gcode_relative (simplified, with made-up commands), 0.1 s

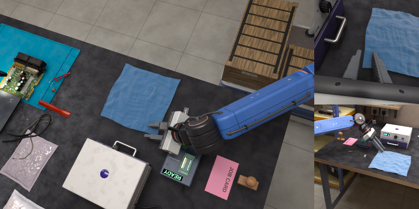R -563 -787 798, -70 -3 -72, -4 100 0, 30. Camera -346 -953 1694, -24 28 -93, 92 37 -13

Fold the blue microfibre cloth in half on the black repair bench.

G91 G1 X0.0 Y0.0 Z0.0 A0.0 B0.0 C0.0 S30.0
